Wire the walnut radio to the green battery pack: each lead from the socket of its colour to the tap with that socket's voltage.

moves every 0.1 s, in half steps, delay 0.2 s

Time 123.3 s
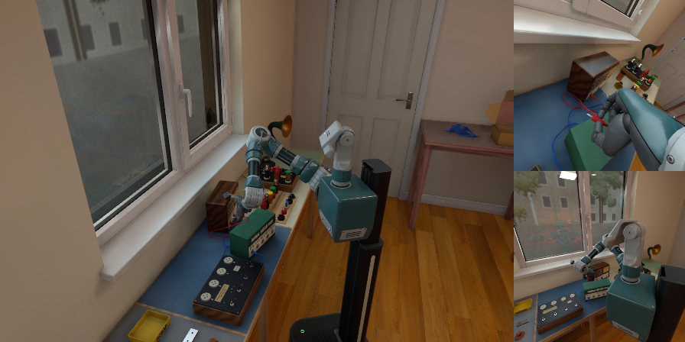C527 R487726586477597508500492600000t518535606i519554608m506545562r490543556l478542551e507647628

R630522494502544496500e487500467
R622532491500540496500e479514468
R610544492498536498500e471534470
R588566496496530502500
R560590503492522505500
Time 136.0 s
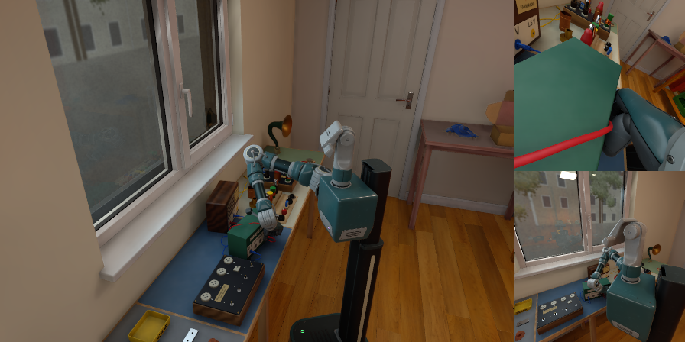C527 R515765599484598509551500586012t518528607i517566608m506543574r490540566l479539559e501676638

hold
R504498498
R511490493
R519476488
R522450482500498500500
R524426480498496498500e510454499
R515404483498494498500e521436510
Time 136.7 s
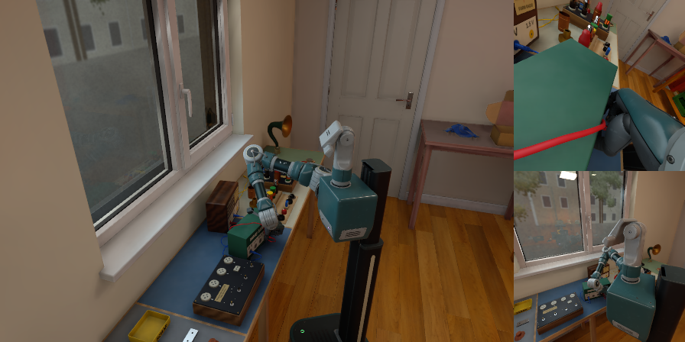C527 R517762598484598509551500586011t518529607i517566608m506543574r490540566l478539560e500674637

R501394492498492498500e534434525
R485400507496490498500e548446546
R470418525496486498500
R450450551496480500500
R434478570494476503500
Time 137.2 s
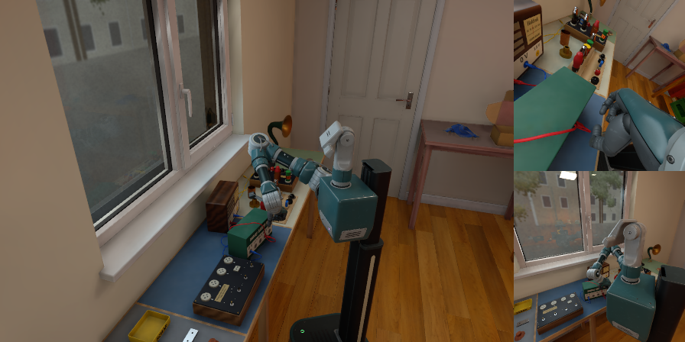C527 R517737596485599505544502590011t518529607i517566608m506543574r490540566l478539560e510659645

R425496587494474505500
R422502593495472507500
R426506597495472507500e600560581
R437506600497470506500e605564571
R457508606501466506500e616586566
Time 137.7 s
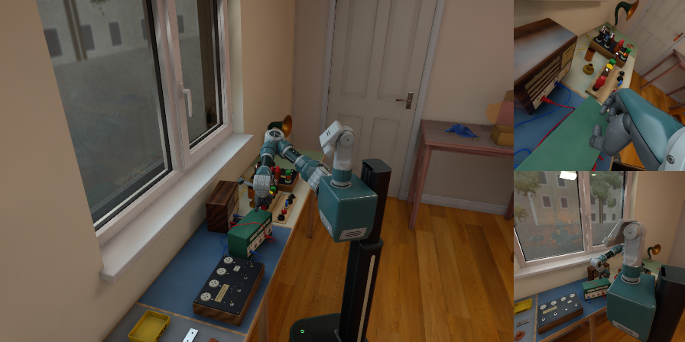C527 R499733616483598495523509597011t518529607i517566608m506543574r490540566l478539560e533670669

R480510612505464506500
R499510621509464505500
R511508624511462507500e659594524
R515510625511462507500e659574506
R515510627512460505500e648560491
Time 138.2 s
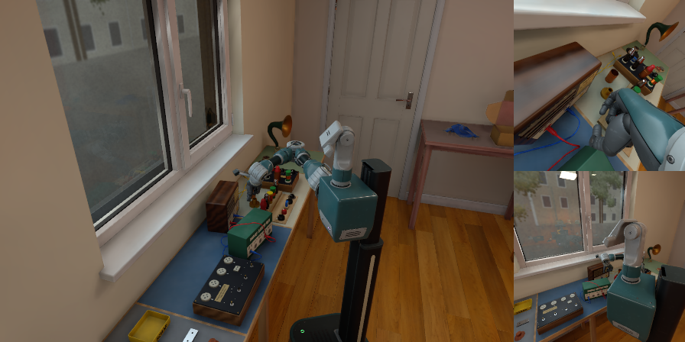C527 R491735645482598490492508599011t518529607i517566608m506543574r490540566l478539560e566695681

R503520622509460505500e619550481
R488530617506458503500e591532482
R472542611504458504500e553516487
R459552606502458504500e522508494
R453558605502456504500e496500500
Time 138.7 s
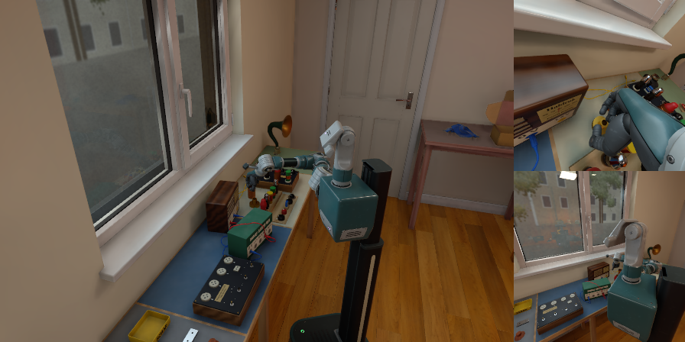C527 R490740676482598488456503590011t518529607i517566608m506543574r490540566l478539560e592705678

R451558603502456504500e476494506
R454554594500460504500e461488510
R459548584500466504500e451486510
R469534563502474504500
R482522542502484504500
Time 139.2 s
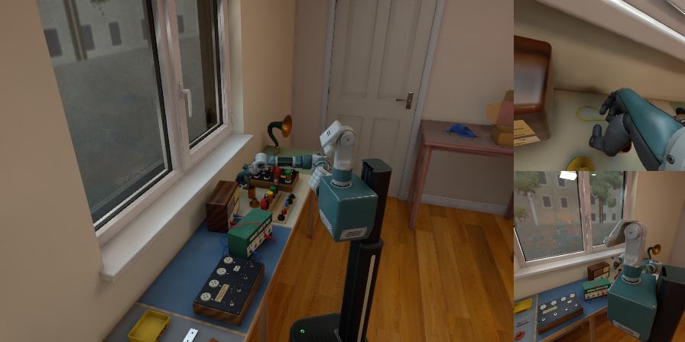C527 R478754701486597481426502567011t518529607i517566608m506543574r490540566l478539560e585703680

R494510521
hold
hold
hold
R496508498500498500500
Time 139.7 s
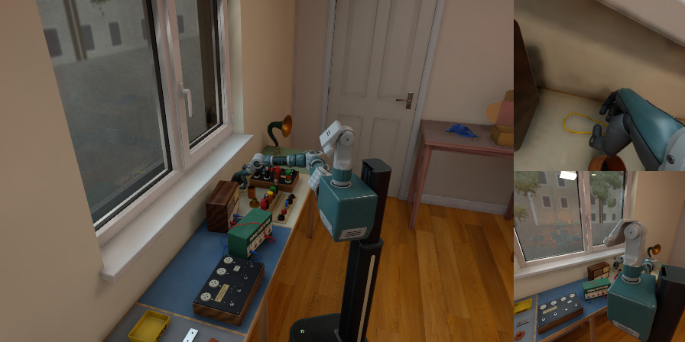C527 R474758709486597480419500559011t518529607i517566608m506543574r490540566l478539560e581702680

R490518501
R480532504
R476540504e452470506
R478542506e450464504
R486540503e454470502
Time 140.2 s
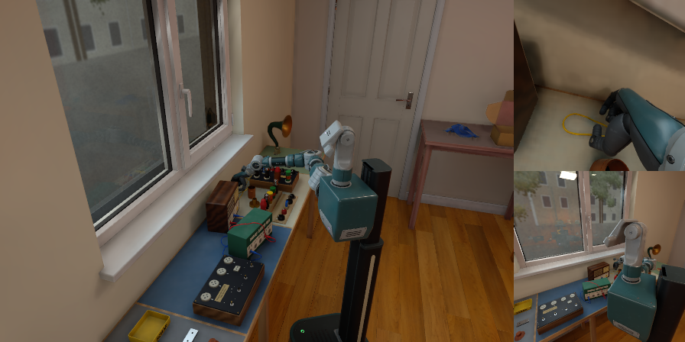C527 R471763710486597480419501558011t518529607i517566608m506543574r490540566l478539560e575698681

R494532503502502502500e464476501
R500528500e470484501
R502520498e476488500
R504514496e482490500
R504508496
